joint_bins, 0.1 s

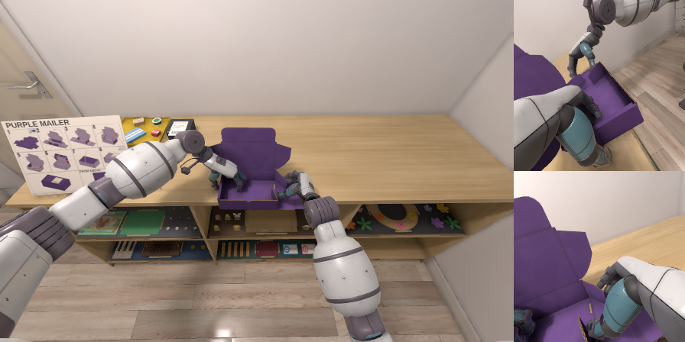R joints 7 11 -11 113 5 -50 65, 638 -105 45, 42 60 -68, 84 -54 4, 69, tips 21 13 153, 30 103 154, 6 103 154. L joints 55 38 -58 87 85 -67 -58, 649 126 24, 1 3 -100, 0 100 3, 67, tips 21 -15 154, 30 -101 155, 6 -102 154. Torso joints 553. Base. Head 0 48. Camera 122 2 712, 67 0 -74, 0 -100 0

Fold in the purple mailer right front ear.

127 135 128 128 137 133 125 149 128 128 128 128 128 128 128 128 128 128 128 128 128 128 128 128 165 128 128 128 128 128 128 128 128 128 128 128 128 128 128 128
